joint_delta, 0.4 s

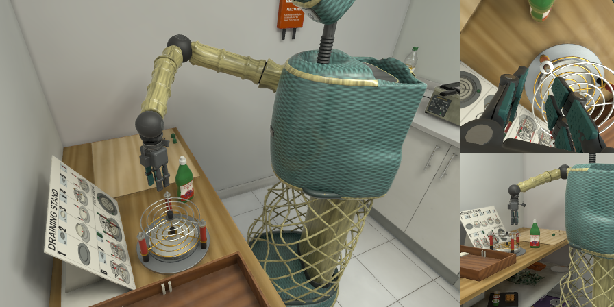R joints 105 14 72 104 -78 -73 38, 635 147 207, 0 0 -100, -74 67 0, 38. Torso joints 653. Base. Camera 443 948 845, -7 -84 -55, -100 7 2

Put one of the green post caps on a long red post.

R502598476530487498432500 B500500500
